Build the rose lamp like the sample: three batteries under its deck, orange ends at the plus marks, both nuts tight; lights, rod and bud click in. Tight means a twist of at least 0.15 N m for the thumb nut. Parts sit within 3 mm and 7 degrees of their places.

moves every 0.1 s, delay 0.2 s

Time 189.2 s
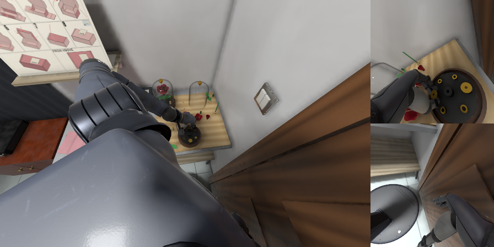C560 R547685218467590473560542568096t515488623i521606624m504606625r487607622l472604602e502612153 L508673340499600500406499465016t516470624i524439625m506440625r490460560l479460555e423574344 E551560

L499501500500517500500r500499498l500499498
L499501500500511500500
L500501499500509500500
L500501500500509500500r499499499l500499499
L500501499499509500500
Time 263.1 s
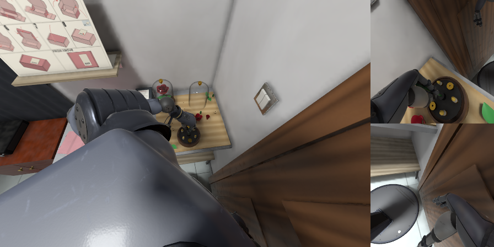C560 R547685218467590473560542568096t515488623i521606624m504606625r487607622l472604602e502612153 L506662331500600500401500513000t514455623i524451625m506448625r490458558l478459552e409598312 E551560

L501508499
L500511499
L500513500
L500515500
L499519500
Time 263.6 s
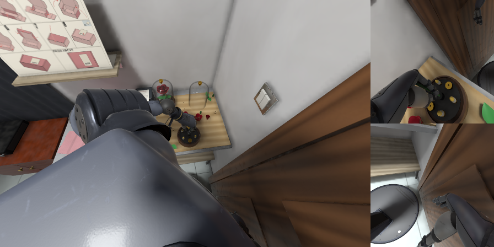C560 R547685218467590473560542568096t515488623i521606624m504606625r487607622l472604602e502612153 L507665331501600500401501513000t513456624i523451625m506449624r490458558l478459552e410599311 E551560

L499521500
L501515501
L500517501
L499519501
L499519501
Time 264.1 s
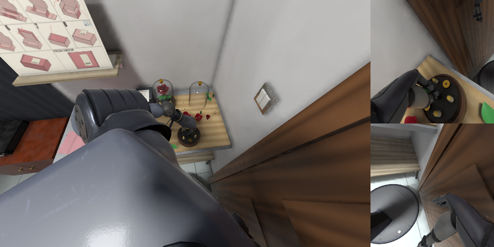C560 R548685219467590473560542568096t515488623i521606624m504606625r487607622l472604602e503612153 L507669331501600501401501513000t513458624i523454624m506451623r490458558l478459552e412601311 E551560

hold
hold
L498513502
L498508501
L499503501
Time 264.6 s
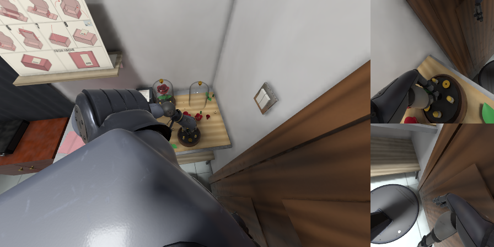C560 R548685219467591474560542568096t515488623i521606624m504606625r487607622l472604602e503612154 L508669332502600501401501513000t513460625i522455624m506452623r490458558l478459552e412601312 E551560

L499499501
L500499501
hold
L501499501
hold
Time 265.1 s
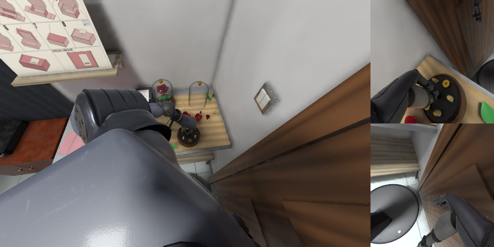C560 R547685218467590473560542568096t515488623i521606624m504606625r487607622l472604602e502612153 L506669330500600501401500513000t513458624i523453625m506450624r490458558l478459552e411600311 E551560

hold
Lt502497498i500498500m500497500r500500502l501500502
Lt502505500i502489502m500492501r500500504l500500502
Lt502511500i501486501m500488501r500503505l500501504
Lt501511500i502484501m500488501r500503504
Li499491499r500502504
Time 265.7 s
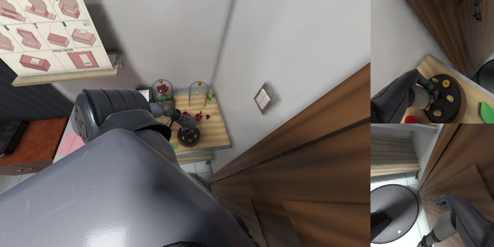C560 R547685218467590473560542568096t515488623i521606624m504606625r487607622l472604602e502612153 L507669331500600501401500513000t514459624i523451625m506448624r490458560l479459554e411600311 E551560

Lt500503500i499497499m500498500r500500502l500500502
Li499500500
Lr500499501l500500502
hold
Li500501500r500499501
Ll501501501
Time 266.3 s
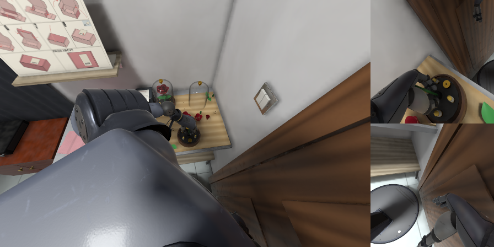C560 R547685218467590473560542568096t515488623i521606624m504606625r487607622l472604602e502612153 L507668331500600501401500513018t515470624i523437625m506437625r490460565l478460558e411600311 E551560

hold
L499500501
L500493501e499499500
L500484501e497496502
L500472500e494489506
L500461499e493485508
L500457499e493484509
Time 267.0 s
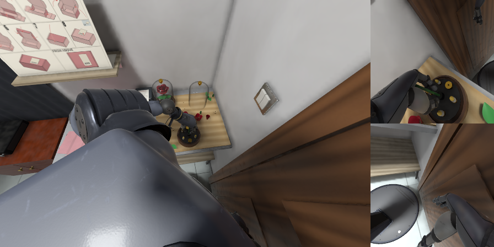C560 R547685218467590473560542568096t515488623i521606624m504606625r487607622l472604602e502612153 L507663331500600500401500513018t515470624i523437625m506437625r490460566l479461559e410599311 E551560

L500459499e495484510
L500468500e497488508
L500478500e499493505
L500489500e500497503
Le501499501
